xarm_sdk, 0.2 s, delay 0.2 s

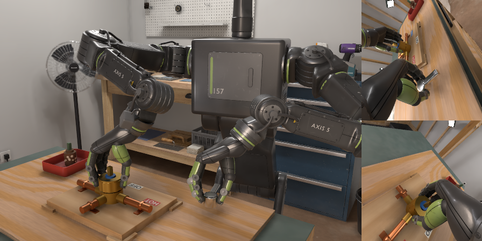R 518 -167 77, 1 0 -100, 15 -99 0, 48, tips 15 16 124, 22 78 125, 4 80 126, -13 72 121, -28 84 110. L 454 52 51, 33 3 -94, -10 100 0, 25, tips 15 -28 124, 20 -69 125, 4 -67 126, -12 -63 122, -28 -65 109. Base. Camera 1094 258 405, -89 -39 -26, -40 92 -1
right.set_servo_cartesian([517.9, -166.6, 76.8, -179.9, -0.4, 8.8])
right.set_gripper_position(421)
right.move_thumb(15.2, 16.4, 124.3)
right.move_index(22.2, 78.0, 125.5)
right.move_middle(4.1, 80.0, 125.5)
right.move_ring(-12.8, 71.7, 121.3)
right.move_little(-27.7, 83.6, 109.8)
left.set_servo_cartesian([453.9, 51.6, 51.2, -180.0, 19.4, -174.5])
left.set_gripper_position(220)
left.move_thumb(15.0, -28.1, 124.4)
left.move_index(20.3, -68.7, 125.0)
left.move_middle(4.0, -67.2, 125.6)
left.move_ring(-12.4, -63.0, 121.8)
left.move_little(-27.9, -64.8, 109.5)
base.move(0.0, 0.0, 0.0)

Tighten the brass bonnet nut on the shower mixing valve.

right.set_servo_cartesian([517.2, -168.2, 77.6, -180.0, -0.1, -9.0])
right.set_gripper_position(290)
right.move_thumb(19.4, 65.5, 103.5)
right.move_index(20.7, 48.6, 117.3)
right.move_middle(4.4, 61.1, 120.3)
right.move_ring(-11.9, 65.4, 119.8)
right.move_little(-27.6, 83.1, 109.7)
left.set_servo_cartesian([453.8, 51.7, 51.8, -180.0, 19.4, -174.5])
left.set_gripper_position(85)
left.move_thumb(16.6, -45.1, 119.8)
left.move_index(20.2, -55.4, 121.1)
left.move_middle(4.6, -63.0, 124.3)
left.move_ring(-12.4, -63.1, 121.8)
left.move_little(-27.8, -64.7, 109.5)
base.move(-0.1, 0.0, 0.0)
